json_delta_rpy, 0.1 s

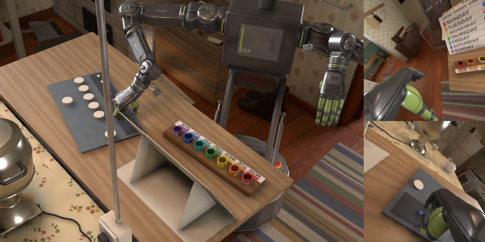R 397 -454 22, 3 -3 -100, 68 -73 5, 7, tips 18 31 106, 18 62 108, 7 44 74, -10 40 66, -21 39 60. L 436 246 285, 0 0 -100, -100 0 0, 96, tips 15 12 123, 21 -106 124, 4 -106 125, -13 -107 122, -28 -104 102. Base. Camera 1689 77 1262, -72 -17 -67, -26 96 4

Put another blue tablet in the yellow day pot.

{"right": {"position": {"x": -0.4, "y": -0.3, "z": -5.0}}}
